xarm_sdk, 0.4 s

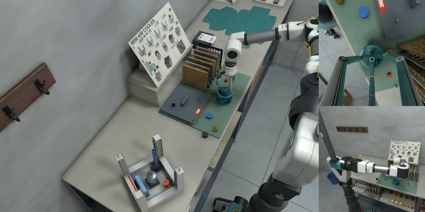R 392 -479 94, 0 0 -100, 62 -78 0, 23, tips 0 -15 200, 15 9 200, -18 11 199. Base. Camera 160 542 1217, 36 -52 -78, -87 -49 -7
arm.set_servo_cartesian([391.8, -478.8, 93.8, 179.8, 0.1, 38.4])
arm.set_gripper_position(111)
arm.move_thumb(0.0, -15.3, 199.9)
arm.move_index(15.2, 8.7, 199.6)
arm.move_middle(-17.8, 10.6, 199.3)
base.move(0.0, 0.0, 0.0)

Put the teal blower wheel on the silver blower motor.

arm.set_servo_cartesian([391.6, -478.2, 90.8, 179.8, 0.0, 38.4])
arm.set_gripper_position(65)
arm.move_thumb(0.0, -12.6, 200.0)
arm.move_index(12.8, 7.4, 198.9)
arm.move_middle(-11.3, 6.3, 199.3)
base.move(0.0, -0.2, 0.0)
